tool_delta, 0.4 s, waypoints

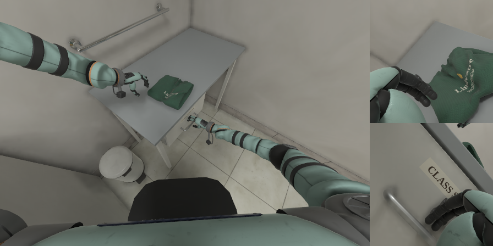R 47 667 391, -52 77 38, -62 -64 45, 40, tips 13 13 105, 17 66 105, 4 66 105. L -191 408 415, 10 99 14, -57 17 -81, 45, tips 12 -10 104, 18 -68 105, 3 -68 105. Base. Head -3 52. Camera 731, 1 86 51, 100 -1 0

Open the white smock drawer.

R500500501500500500499t500502500i500499500m500498500 L500500500500500500501t500500500i500500500m501500500 B500500500
